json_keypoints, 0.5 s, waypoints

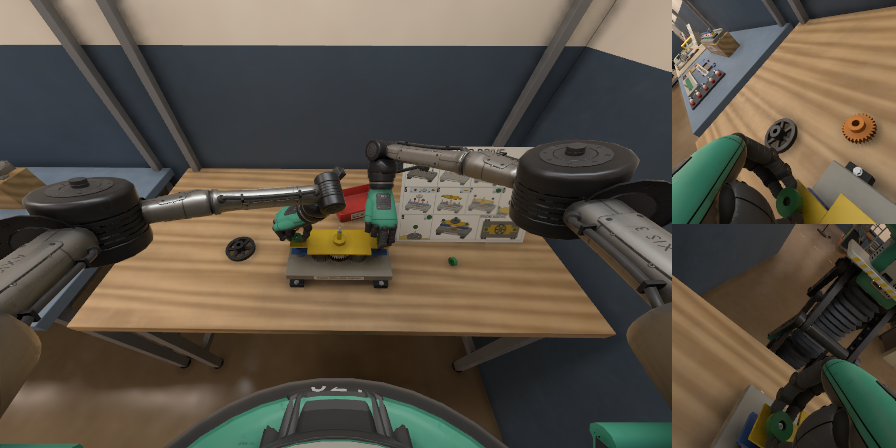R 463 -125 129, 0 0 -100, -100 0 0, 20, tips 14 29 125, 24 63 125, 5 63 125, -10 43 56, -22 42 51. L 466 106 130, 0 1 -100, -35 -94 -1, 20, tips 15 -28 124, 24 -63 125, 5 -64 125, -10 -43 56, -22 -42 50. Base. Head 0 47. Camera 91 0 605, 66 0 -75, 0 -100 0
{"right": {"points": [462.9, -124.2, 249.0, 482.8, -124.7, 129.0, 443.2, -124.8, 129.0], "thumb": [14.1, 28.5, 124.6], "index": [23.8, 63.0, 124.9], "middle": [5.4, 63.3, 125.3], "ring": [-10.5, 42.6, 55.5], "little": [-22.0, 42.1, 50.8]}, "left": {"points": [466.6, 105.1, 250.2, 459.0, 87.2, 130.1, 473.1, 124.9, 130.3], "thumb": [15.4, -28.2, 124.0], "index": [23.8, -63.3, 124.8], "middle": [5.5, -63.6, 124.9], "ring": [-10.1, -43.0, 55.7], "little": [-21.8, -41.7, 50.5]}, "base": [0.0, 0.0, 0.000], "head": [0.001, 0.821]}

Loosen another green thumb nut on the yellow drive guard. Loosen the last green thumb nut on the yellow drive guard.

{"right": {"points": [462.5, -124.1, 254.2, 483.1, -125.9, 134.2, 441.7, -123.4, 134.3], "thumb": [14.1, 26.9, 124.6], "index": [23.8, 64.5, 125.1], "middle": [5.3, 64.9, 125.5], "ring": [-10.7, 42.9, 55.1], "little": [-21.6, 42.0, 50.8]}, "left": {"points": [465.7, 105.0, 255.6, 456.6, 86.8, 135.5, 473.7, 125.4, 135.7], "thumb": [15.4, -26.8, 124.1], "index": [23.9, -65.2, 124.9], "middle": [5.5, -65.4, 125.1], "ring": [-10.2, -43.3, 55.6], "little": [-21.4, -41.7, 50.4]}, "base": [0.1, 0.1, 0.000], "head": [0.001, 0.819]}
